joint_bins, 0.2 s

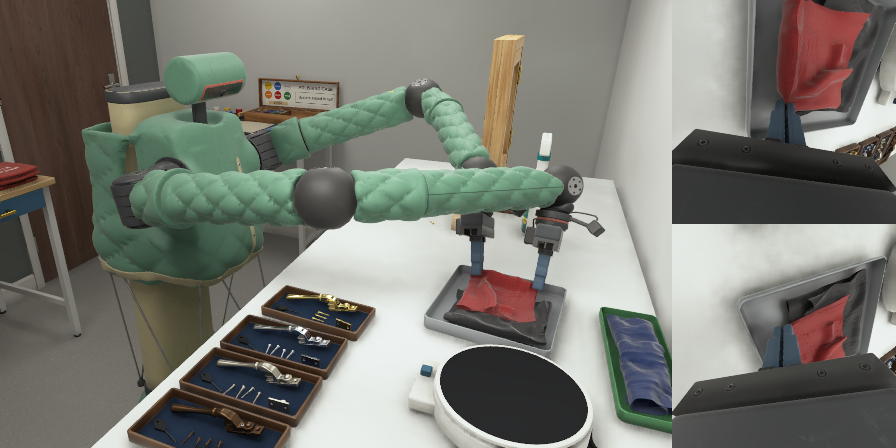R joints 103 11 -104 59 -90 105 -133, 976 -55 43, -2 -42 -91, -3 -91 42, 2. L joints 113 27 -112 94 113 -50 55, 848 -50 42, 17 -43 -88, -12 -90 42, 2. Torso joints 457. Base. Camera 1003 -1059 558, -41 83 -39, 90 45 0

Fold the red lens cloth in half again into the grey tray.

128 128 128 129 128 128 128 6 128 128 128 128 128 128 128 5 128 128 128 128
